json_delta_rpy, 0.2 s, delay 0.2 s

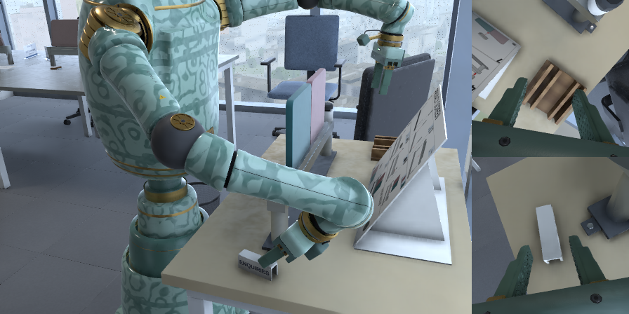R 424 -315 55, -66 19 -73, 27 96 0, 46. L 549 323 233, -13 -1 -99, -41 91 4, 56. Base. Camera 644 -1009 559, -35 85 -38, 93 37 -4

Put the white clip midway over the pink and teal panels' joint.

{"left": {"position": {"x": 5.6, "y": 9.7, "z": -2.6}, "rotation": {"roll": -1.9, "pitch": 0.7, "yaw": 17.4}}}
